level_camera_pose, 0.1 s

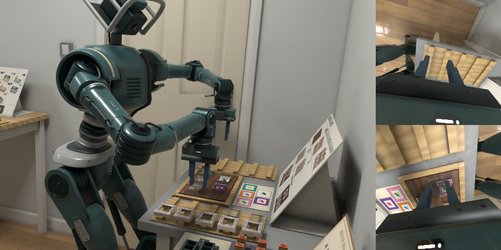R 61 432 1092, 0 100 0, -95 0 30, 33. L 157 376 1475, 0 100 1, 96 0 -29, 43. Base. Camera 1282, 1 22 98, 100 -6 0
R515608523500600500405500530033 L539594619500600501596500471043 B500500500

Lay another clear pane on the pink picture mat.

R513609529500600500405500530027
